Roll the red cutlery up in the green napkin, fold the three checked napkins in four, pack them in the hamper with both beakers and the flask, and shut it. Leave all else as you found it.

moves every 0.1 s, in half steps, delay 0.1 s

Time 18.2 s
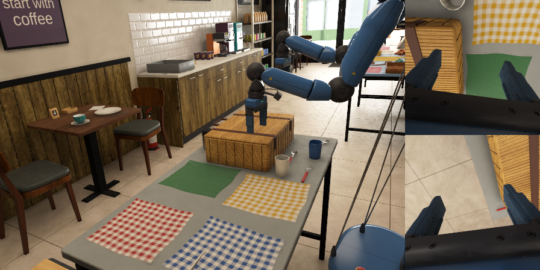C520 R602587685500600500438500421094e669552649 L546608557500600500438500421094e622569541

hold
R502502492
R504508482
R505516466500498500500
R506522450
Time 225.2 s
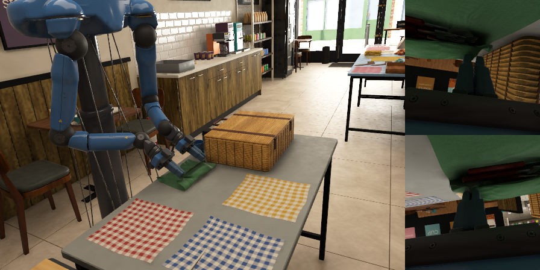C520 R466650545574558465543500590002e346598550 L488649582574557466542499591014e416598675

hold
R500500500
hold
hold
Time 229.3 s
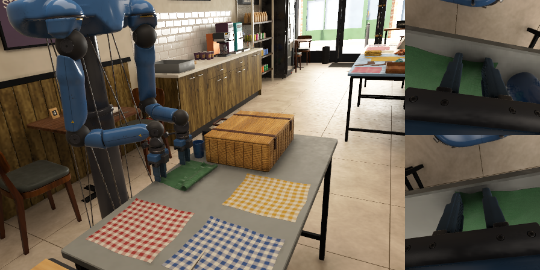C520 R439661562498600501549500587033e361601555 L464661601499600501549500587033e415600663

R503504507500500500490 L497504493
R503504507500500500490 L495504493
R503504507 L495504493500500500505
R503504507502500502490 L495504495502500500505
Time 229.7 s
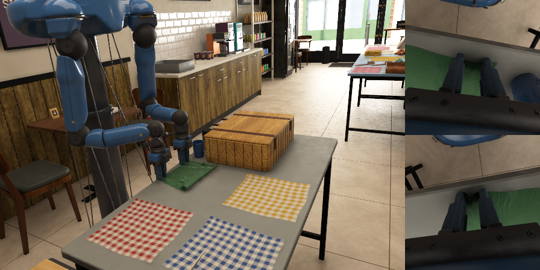C520 R440661563499600501549500587023e361601554 L463661600499600501549500587027e416601663

R504504509502500502490 L495504493502500500505
R506504509500500500494 L494504491500500500505
R505504507500500500494 L495504493500500502505
R501504504500500502495 L498504498500500502505
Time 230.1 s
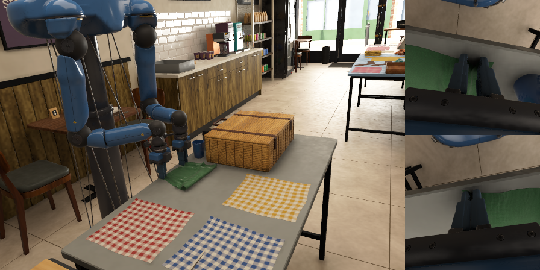C520 R441661565499600501549500587004e362601554 L462661598499600501548500587017e417601663

L500504500500500500505
R498504500502500500500 L500504500502500500505
L500504500502500500505
L500504500500500500505
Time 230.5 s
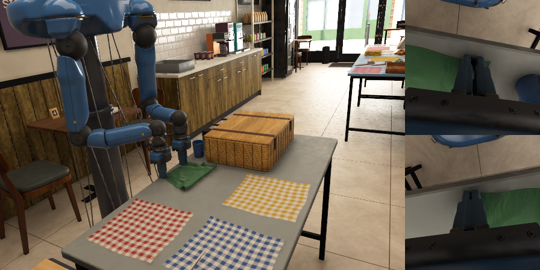C520 R441661565499600501549500587002e363601554 L462661598499600501548499588007e417601662

L500504500500500500505
L500504500500500500505
hold
L500504500500500502505
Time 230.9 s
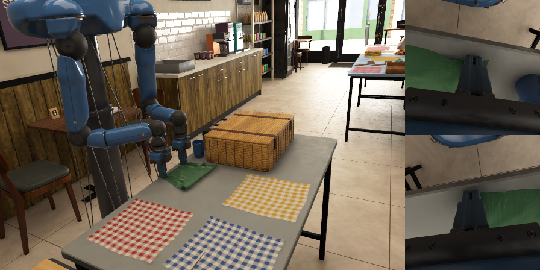C520 R441661565499600501549500587002e363601554 L462661598500600501548499588002e417601663

hold
hold
R500494498498500500500 L502494500500500498500
R503482497497500497500 L504482499499500496500
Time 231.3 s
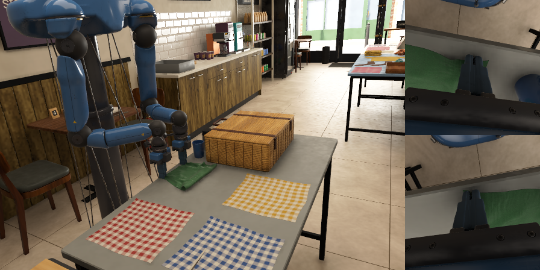C520 R441661565499600501549500587002e363601554 L462661598499600501548500588002e417601662

R508474493497500495500 L507474495497500495500
R508472493497500495500 L509472496497500495500
R512472492497500495500 L511474494497500495500
R514474493497500495500 L514474493497500493500
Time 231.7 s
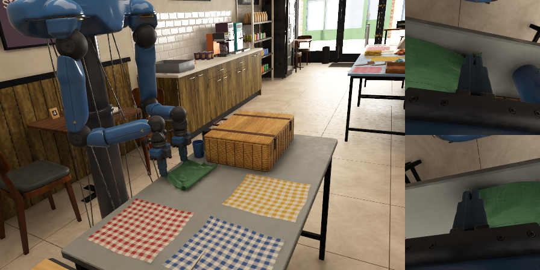C520 R443656564502600498549500587002e362601554 L464656597503600499548500588002e416601663

R514474491497500495500 L514474493497500493500
R514474491497500493500 L514474491497500495500
R516476493497500493500 L516476491499500496500
R516476491497500495500 L516476491499500496500
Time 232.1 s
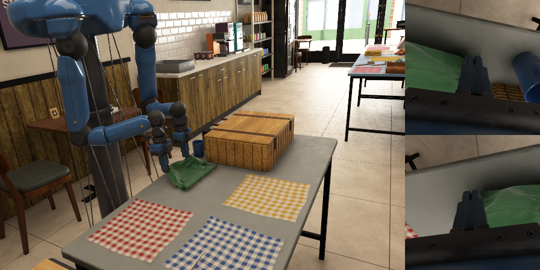C520 R446650562506600496549500587002e363601555 L467650595507600497548500588002e417601662

R519476490497500495500 L516478491497500495500
R521478490497500495500 L518478492497500495500
R519478490497500495500 L519478490497500495500
R519478490497500495500 L519480490497500493500
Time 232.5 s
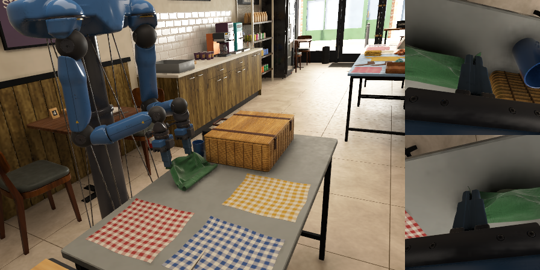C520 R450644560511599494549500587002e366602555 L471645593511599494548500588002e419601659

R519480490497500495500 L519480490
R521480488497500495500 L519478490497500495500
R521478488 L519478490497500495500
R519478490499500496500 L519480488497500495500
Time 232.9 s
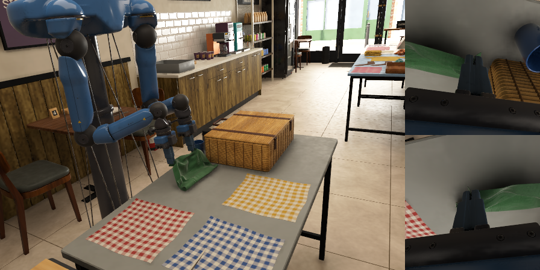C520 R454640557513599492549500587002e369602555 L475641591514599492548500588002e420602658

R521480490497500495500 L521480488499500496500
R521480488 L521480490
R521480488498500498500 L521482488498500498500
R521482488 L519484490498500498500
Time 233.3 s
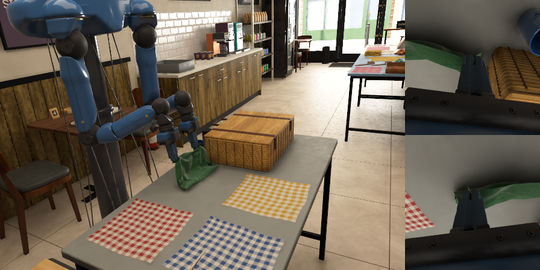C520 R459636555516598491549500587002e373602556 L479636588517598491548499588002e422602654

R517484489498500498500 L519484490498500498500
R514486493498500498500 L516486491498500498500
R509492496 L507492495
hold
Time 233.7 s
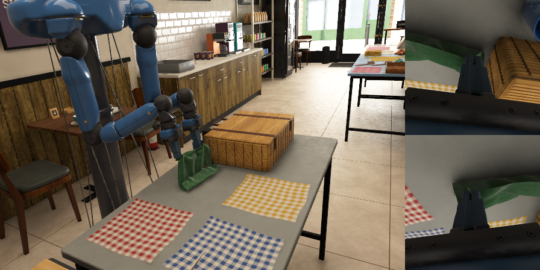C520 R463632553518598490549500587002e377602556 L483633586518598490548500588002e425602651

hold
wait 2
R500498500
hold
hold
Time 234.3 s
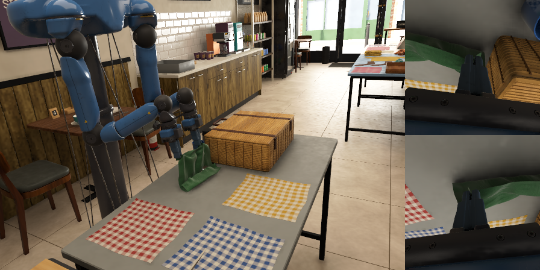C520 R463632553518598490549500587002e377602556 L483633586518598490548500588002e425602650

hold
R507500495 L509498496
R517500489502500502500 L518498492502500502500
R521498486503500505500 L523500488503500505500
R524498485503500507500 L523500487503500507500
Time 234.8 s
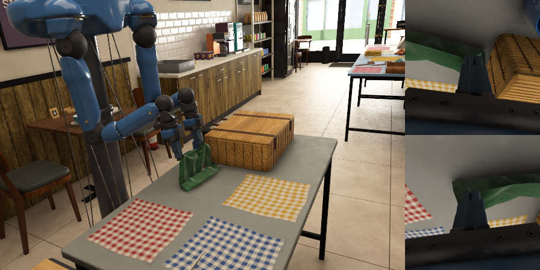C520 R464632552517598491549500587002e379602556 L485633585518598491548500588002e427602648

R524500485503500507500 L523500487503500507500
R522500484503500505500 L523500488503500505500
R521500486503500507500 L523500488505500505500
R521502486505500507500 L521502488505500507500
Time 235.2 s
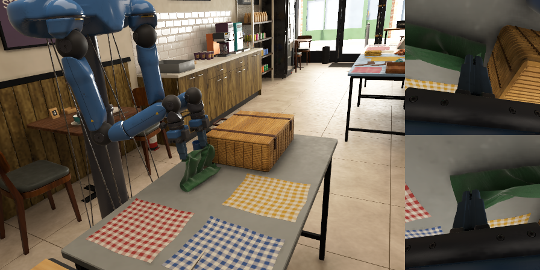C520 R470632548512599493549500587002e387601555 L490633582513599493548500588002e432601642

R521506486505500507500 L521504488504500509500
R521506486504500509500 L523506488504500509500
R521506486504500509500 L523506488504500509500
R521506486504500509500 L521506488504500509500
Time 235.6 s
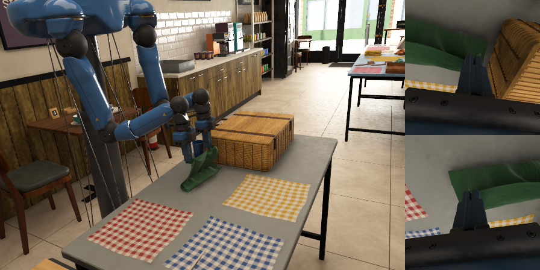C520 R474633545506600496549500587002e395599554 L495634579506600497548500588002e439600636

R521508488506500509500 L521508488506500509500
R519508488506500509500 L521508488506500509500
R519512488506500509500 L519512490506500509500
R519514488506500511500 L519514490506500509500
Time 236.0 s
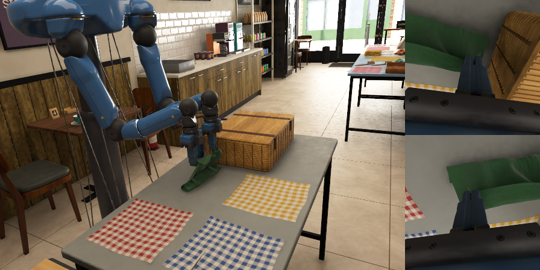C520 R479635542499600501549500587002e403597552 L500636577499600501548500587002e446597630

R517516487506500511500 L518514492506500511500
R517514489506500509500 L516514491506500511500
R514512491504500509500 L514512491504500509500
R512510492504500509500 L512510492503500507500
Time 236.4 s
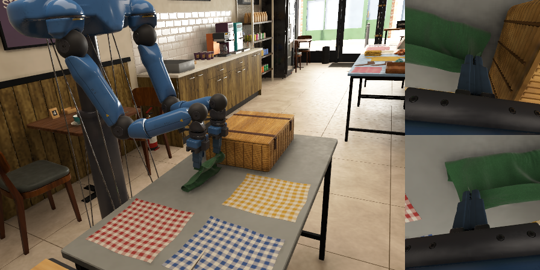C520 R483639539490599506549500587002e411594549 L504639575490599506549499587002e452594625

R505506495 L507506497
L502500500502500500500
hold
L498498500500500500500
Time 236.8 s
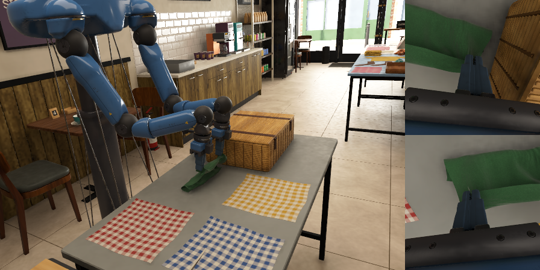C520 R485640538486599508549500587002e415592548 L506641574487599508549499587002e455593623

R500500500
hold
hold
hold
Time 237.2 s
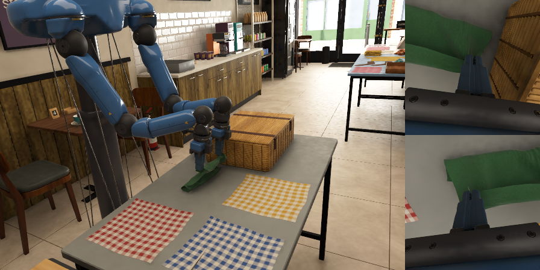C520 R485640538486599508549500587002e415592548 L506641574487599508549499587002e455593623

R502504498502500502500 L502504498502500502500
R505510497501500504500 L507510497501500504500
R508514493503500505500 L509514496503500505500
R509514494503500505500 L511514494503500505500
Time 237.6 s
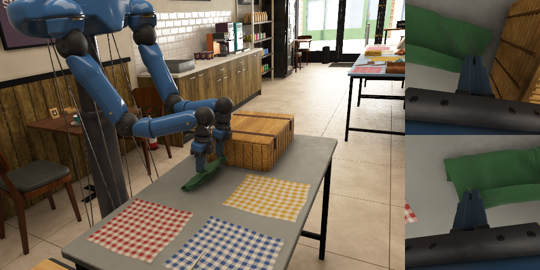C520 R485642538484598508549500587002e416591548 L506642573485599509549500587002e456592622

R509514494503500505500 L511514494503500505500
R509514494503500505500 L509514496503500505500
R507516495503500507500 L507514497503500507500
R507516495505500507500 L509512496503500507500
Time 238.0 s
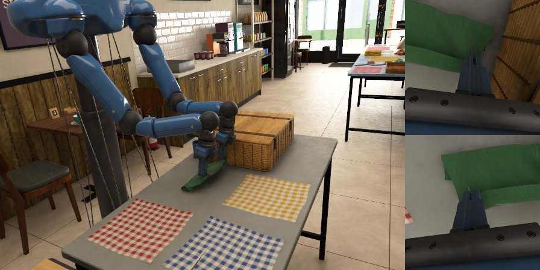C520 R487645536480597511549500587002e420588546 L508645572481598511549499587002e460589619

R507516495504500509500 L509514496505500507500
R505514495504500509500 L507516497506500509500
R505516495506500511500 L507516497506500511500
R505516497508500512500 L505514497506500511500
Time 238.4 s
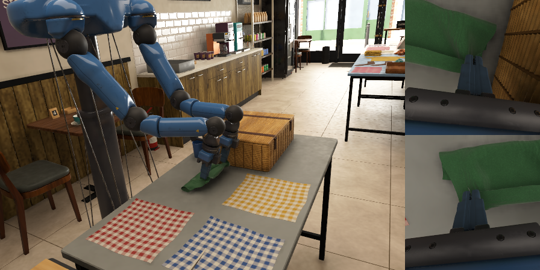C520 R489649535474595514549500587002e426584544 L510649571475596515549499587002e465585615

R505514497506500511500 L505514497508500512500
R503514497506500511500 L505514497508500512500
R505514497506500509500 L505512497506500511500
R505512497505500507500 L504510499504500509500
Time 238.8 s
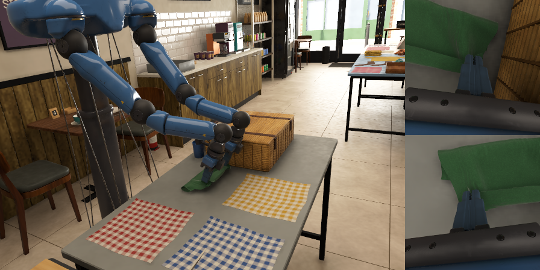C520 R490653534464591520549500587002e438573540 L511653570465591520549499587002e475574607

hold
R498500500500500502500
hold
R498498502500500500500
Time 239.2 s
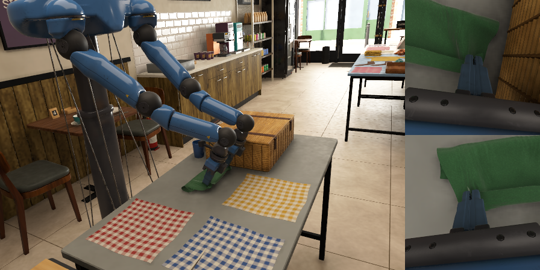C520 R490654534461590521549500587002e442568539 L512654570462590522549500587002e478571606

hold
hold
R500500500500500500524 L500500500500500500524
hold
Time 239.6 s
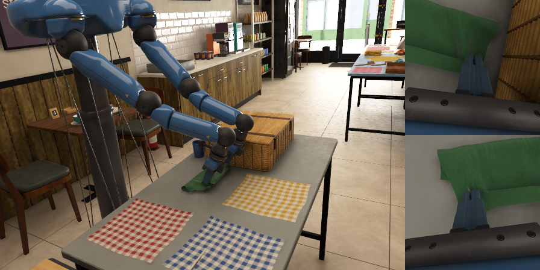C520 R490654534462590521549500587002e442569539 L512654570462590522549500587002e478571606

hold
hold
hold
hold
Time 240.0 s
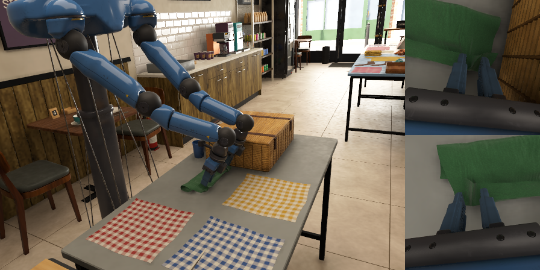C520 R490654534462590521549500587026e441569539 L512654570462590522549500587026e478571606

hold
hold
hold
R502488498 L500488498
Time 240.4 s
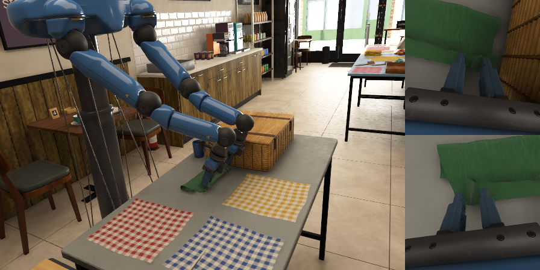C520 R490654534461590521549500587026e441569539 L512654570462590522549500587026e478571606

R503474497 L501474496
R498464498499500496500 L497464497499500496500
R492458500495500493500 L490458500495500493500
R476468505492500488500 L478468508493500486500
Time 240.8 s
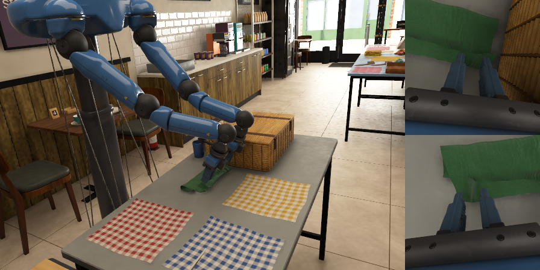C520 R491649534463590521549500587026e438573540 L512649570463591521549499587026e475574608

R463482511490500481500 L468482516490500481500
R455492511488500479500 L459492520488500479500
R450492512487500477500 L453494521487500477500
R446494513485500474500 L450494522487500475500
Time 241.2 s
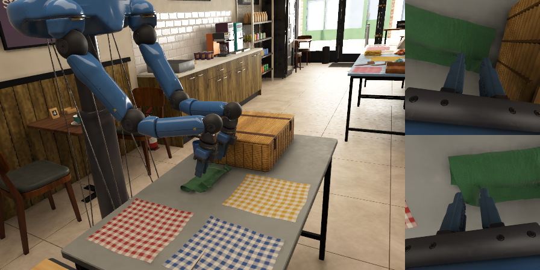C520 R484644535475596514549500587026e421588545 L506644572476596514549500587026e461588618

R444494515485500472500 L450494524485500472500
R444492513485500472500 L450492524485500472500
R446492513485500474500 L452492523485500474500
R450492512487500477500 L457492521487500475500
